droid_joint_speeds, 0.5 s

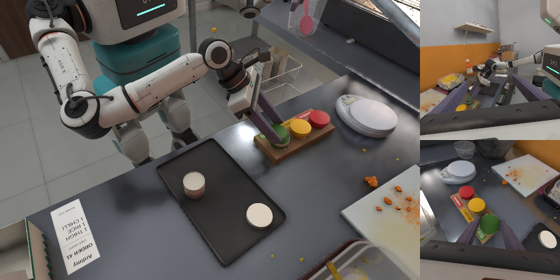R joints 73 20 -67 94 -131 75 38, 607 13 75, 57 33 -75, 49 -87 0, 58. L joints 25 55 12 113 -50 75 -37, 407 201 292, 22 -97 -12, -98 -22 3, 128. Torso joints 354. Base. Camera 804 -455 580, -44 48 -76, 73 69 1

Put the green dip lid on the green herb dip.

[-0.04, -0.03, -0.02, -0.07, -0.09, -0.12, 0.00, 0.57, 0.00, 0.00, 0.00, 0.00, 0.00, 0.00, 0.00, 0.00, 0.000, 0.000, 0.000, 0.000]
